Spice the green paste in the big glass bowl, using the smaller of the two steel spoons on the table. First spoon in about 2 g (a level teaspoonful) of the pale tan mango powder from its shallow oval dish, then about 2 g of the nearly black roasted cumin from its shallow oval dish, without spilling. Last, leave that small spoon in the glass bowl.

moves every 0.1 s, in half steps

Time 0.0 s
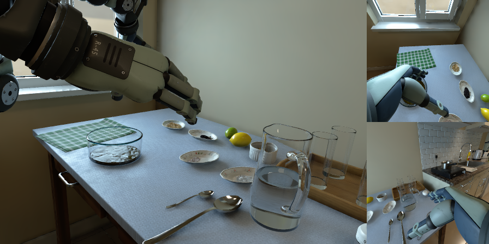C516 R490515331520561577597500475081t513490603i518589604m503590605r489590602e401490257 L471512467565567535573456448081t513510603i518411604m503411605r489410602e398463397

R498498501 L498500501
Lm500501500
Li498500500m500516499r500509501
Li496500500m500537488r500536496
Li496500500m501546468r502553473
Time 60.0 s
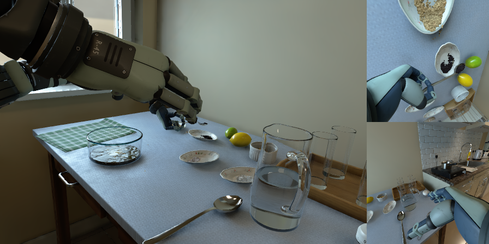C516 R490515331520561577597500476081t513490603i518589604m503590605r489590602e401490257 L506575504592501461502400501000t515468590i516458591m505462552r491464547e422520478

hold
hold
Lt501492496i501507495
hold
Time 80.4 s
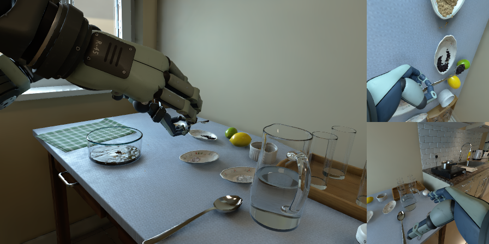C516 R490515331520561577597500476081t513490603i518589604m503590605r489590602e401490257 L512575495599493493492401492000t515468590i516458591m505462552r491464547e429501465

hold
hold
hold
hold
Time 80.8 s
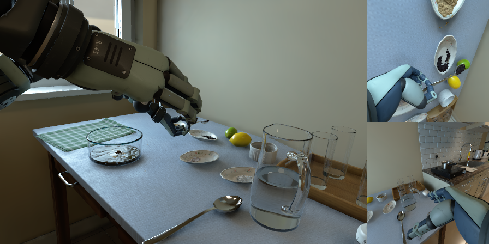C516 R490515331520561577597500476081t513490603i518589604m503590605r489590602e401490257 L512575495599493493492401492000t515468590i516458591m505462552r491464547e429501465

hold
L490492498502504499500
L479484494502508499500
L464476491500510500500
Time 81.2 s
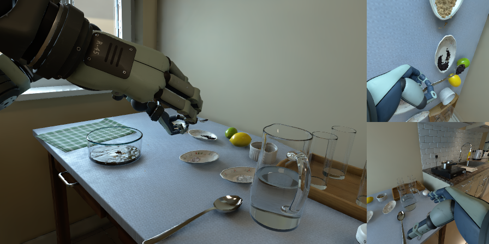C516 R490515331519561577597500476081t513490603i518589604m503590605r489590602e401490257 L509573494599493489492401492000t515468590i516458591m505462552r491464547e427500466

L449470485499514498500
L433464478500518497500e471470503
L419462474502522499500e469466500
L412462469502522499500t500490494i502510493e465464498
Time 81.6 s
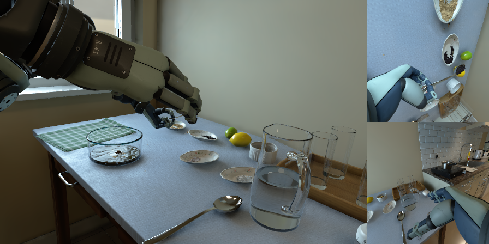C516 R490515331520561577597500476081t513490603i518589604m503590605r489590602e401490257 L496567490597492478490401493000t515468590i516458591m505462552r491464547e421493466

L407464465500522497500t500489494e463466499
L404470462500522497500
L403474461500520497500
L403478461502520499500
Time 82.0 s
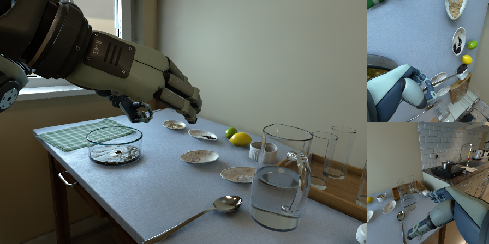C516 R490515331519561577597500476081t513490603i518589604m503590605r489590602e401490257 L473560481592491462488401494000t515468590i516458591m505462552r491464547e413486466

L403482458502520499500e453476505
L403486458500522497500e451482509
L403490461500522497500e459490510
L404498465500524500500e453494513
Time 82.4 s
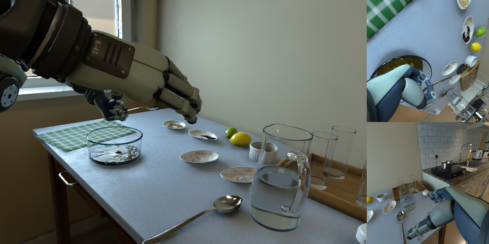C516 R490515331519561577597500476081t513490603i518589604m503590605r489590602e401490257 L452557473585490448486401495000t515468590i516458591m505462552r491464547e404481467

L406506468500526500500e459500516
L411512470501526504500
L415516472502522509500
L423520476503518516500
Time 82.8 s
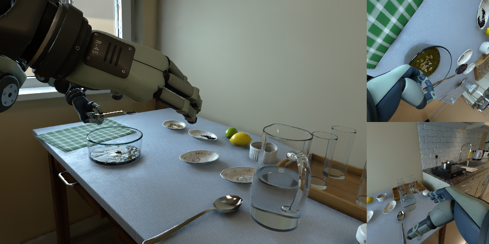C516 R490515331520561577597500476081t513490603i518589604m503590605r489590602e401490257 L433561466576494435490401497000t515468590i516458591m505462552r491464547e398482469

L431520476505514522500
L447514479506512529500
L460510483507508533500
L475506489511506535500
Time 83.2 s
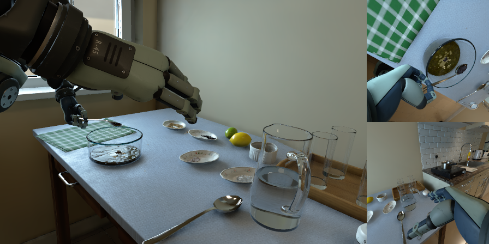C516 R490515331520561577597500475081t513490603i518589604m503590605r489590602e401490257 L423564463570514430511401492000t515468590i516458591m505462552r491464547e405479464

L488502492511506535500
L500498497511508535500
L507494502511510535500
L511492504511512535500
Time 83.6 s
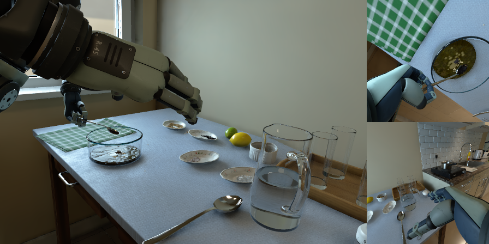C516 R490515331520561577597500475081t513490603i518589604m503590605r489590602e401490257 L423565462561534428533407483000t515468590i516458591m505462552r491464547e416476451

L517490504510512534500
L518488503510510534500
L518488503510512534500
L521490503510514534500
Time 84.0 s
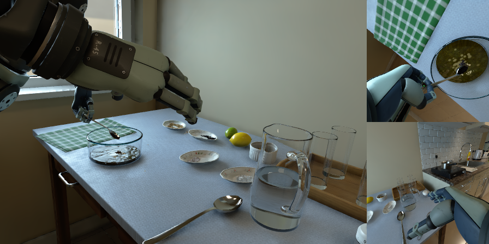C516 R490515331520561577597500475081t513490603i518589604m503590605r489590602e401490257 L426563463543553427553420473000t515468590i516458591m505462552r491464547e425476439

L521492503510514531500e538516458
L521492503510516528500
L518494503510520525500
L517494504512524521500
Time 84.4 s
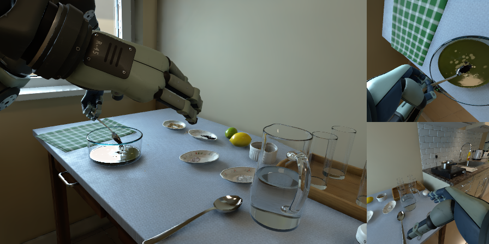C516 R490515331520561577597500475081t513490603i518589604m503590605r489590602e401490257 L431562464521566428565436459000t515468590i516458591m505462552r491464547e432479430

L515494506512528518500
L514494504512530518500
L514494504513532515500
L515494503514532514500
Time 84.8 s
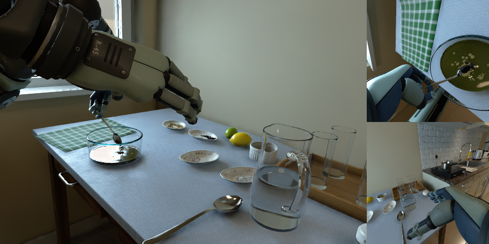C516 R490515331520561577597500475081t513490603i518589604m503590605r489590602e401490257 L434561465493575434560451437000t515468590i516458591m505462552r491464547e438484421

L514496501514532514500
L513496500511530514500
L511498501512530511500
L510498502511526507500e518534459
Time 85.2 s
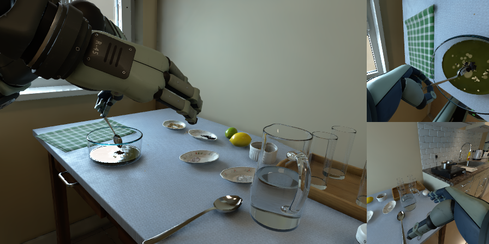C516 R490515331520561577597500475081t513490603i518589604m503590605r489590602e401490257 L436561466474579444550462422000t515468590i516458591m505462552r491464547e442491410

L506498501507520505500t501493496i501507495
L503498500505516503500t501495497i501505497
L501498502504510502500
hold
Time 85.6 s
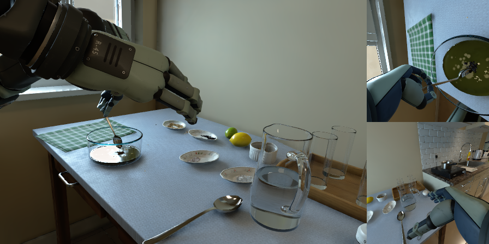C516 R490515331520561577597500476081t513490603i518589604m503590605r489590602e401490257 L437560466465580452541467415000t515468590i518458591m505462552r491464547e444495405

hold
hold
hold
hold
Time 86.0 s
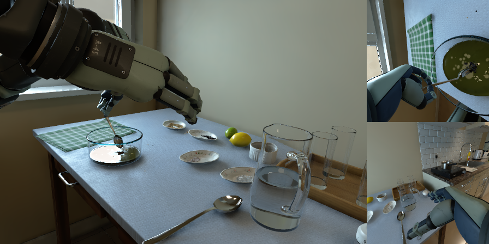C516 R490515331520561577597500476081t513490603i518589604m503590605r489590602e401490257 L438560466465580452541467415000t515468590i518458591m505462552r491464547e444495405

L497500503t500494497i499506496
L497502503t501494497
Lt501493497
hold
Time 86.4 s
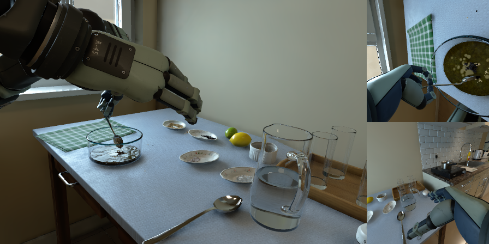C516 R490515331520561577597500476081t513490603i518589604m503590605r489590602e401490257 L437561466465580452541467415000t514468591i520459591m505462552r491464547e445495405

hold
hold
hold
Lt503493496i497506495
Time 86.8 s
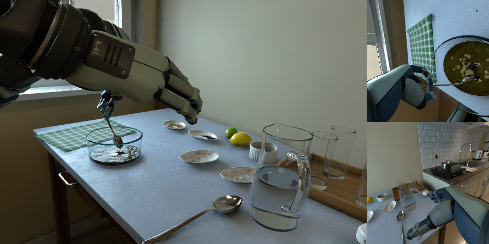C516 R490515331520561577597500476081t513490603i518589604m503590605r489590602e401490257 L437561466465580452541467415000t514468591i520459591m505462552r491464547e445495405

hold
hold
Li500506496
hold
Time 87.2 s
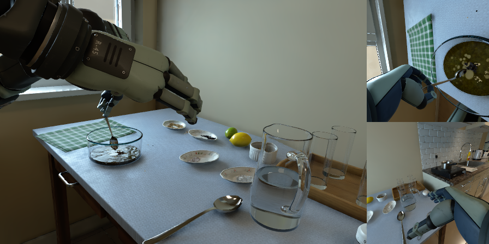C516 R490515331520561577597500476081t513490603i518589604m503590605r489590602e401490257 L437561466465580452541467415000t515468590i516458591m505462552r491464547e445495405

Lt502492496
hold
hold
hold
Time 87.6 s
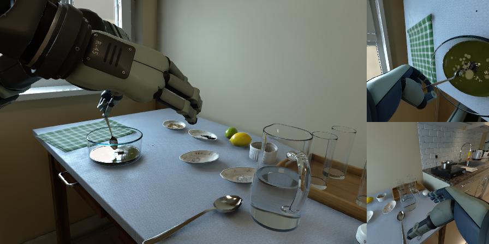C516 R490515331520561577597500476081t513490603i518589604m503590605r489590602e401490257 L437561466465580452541467415000t516468590i516458591m505462552r491464547e445495405

hold
hold
hold
hold
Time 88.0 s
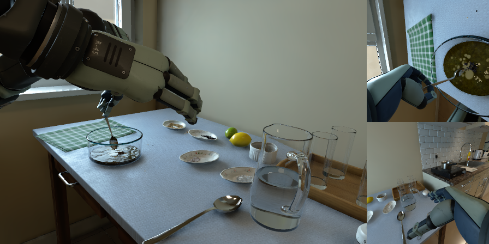C516 R490515331520561577597500476081t513490603i518589604m503590605r489590602e401490257 L437561466465580452541467415000t516468590i516458591m505462552r491464547e445495405

hold
hold
hold
hold
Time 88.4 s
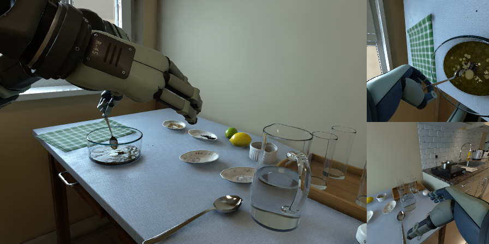C516 R490515331520561577597500476081t513490603i518589604m503590605r489590602e401490257 L437561466465580452541467415000t516468590i516458591m505462552r491464547e445495405

hold
hold
hold
Le490484500
